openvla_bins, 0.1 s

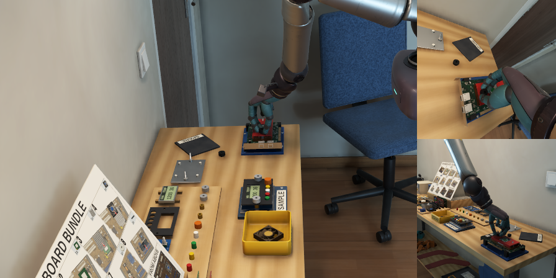R 157 -31 2000, 8 89 44, -70 -27 67, 10, tips 16 33 124, 23 59 125, 6 58 125, -10 43 56, -22 42 51. Base. Camera 1756, -8 -89 -44

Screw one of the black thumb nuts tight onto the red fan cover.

128 128 128 132 168 149 0 128 127 129 128 128 128 128 128 128 128 128 128 128 128 128 128 128 128
